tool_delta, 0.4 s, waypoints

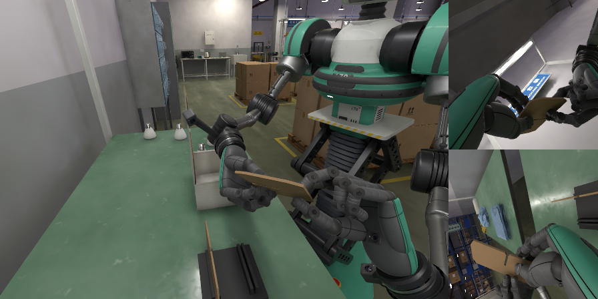R 59 197 270, 60 -28 -75, -36 74 -57, 0, tips 15 41 124, 24 53 125, 4 53 125, -10 43 56, -22 42 51. L 106 189 238, -96 -25 13, -28 74 -61, 6, tips 15 -36 125, 23 -58 126, 7 -58 125, -10 -41 66, -21 -39 60. Base. Camera 422, -1 44 90, 100 2 0

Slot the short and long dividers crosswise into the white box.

R500500500500500500501t503523490i497488495m500489494r500499500l500500500 L501499504500500500494t500490498i500508499m500506499r500500500l500500500 B500500500
